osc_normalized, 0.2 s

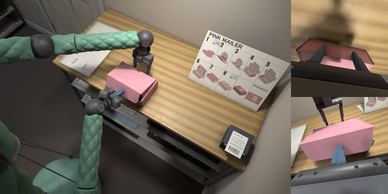R 629 -209 102, 87 -3 -50, -3 -100 0, 0. L 826 -205 77, -20 0 -98, -2 -100 0, 79. Base. Camera 216 -646 1095, 40 28 -87, 54 -84 -2

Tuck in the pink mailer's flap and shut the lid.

[0.012, 0.003, 0.043, 0.002, -0.001, 0.015, 0.99, -0.020, -0.004, -0.014, 0.000, 0.000, 0.000, -0.44, 0.000, 0.000, 0.000]
